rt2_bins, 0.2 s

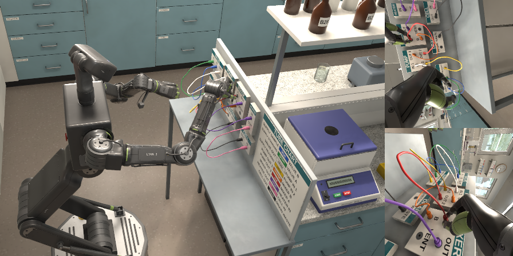R 662 42 277, 79 3 -61, -4 100 0, 1, tips 16 35 124, 16 58 125, 7 45 63, -10 43 56, -22 41 51. L 445 264 149, 48 64 -60, -80 60 0, 11, tips 15 -28 125, 15 -65 125, 7 -44 74, -10 -40 66, -22 -39 60. Base. Camera 2 -1329 1373, 25 71 -66, 96 -27 7

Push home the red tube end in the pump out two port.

0 131 128 128 128 128 130 255 129 139 122 131 117 122 128 128 129 128 128 129 128 128 128 128 128 128 128 128 128 225 128 128 128 128 128 128 128 128 128 128 128 128 128 128 128 128 128 128
